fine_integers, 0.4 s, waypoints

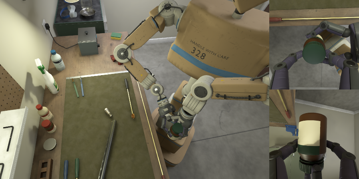R 358 26 152, 44 80 -40, -87 49 1, 54, tips 0 -40 146, 0 31 145. L 361 24 198, 1 3 -100, -69 -72 -2, 46, tips 0 31 146, 0 -31 147. Camera 744 -20 918, -51 -29 -81, -55 83 5
35819,2620,15172,-10368,17739,6831,5428,0,-4034,14570,0,3054,14513,36105,2366,19813,-28890,11641,20,4607,0,3148,14562,0,-3119,14655

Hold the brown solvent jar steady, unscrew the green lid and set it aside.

35797,2558,15138,-10262,17799,6744,3914,0,-841,13740,0,-1293,12658,36191,2412,19871,-31086,-2170,-215,3148,0,-71,13390,0,1260,12674
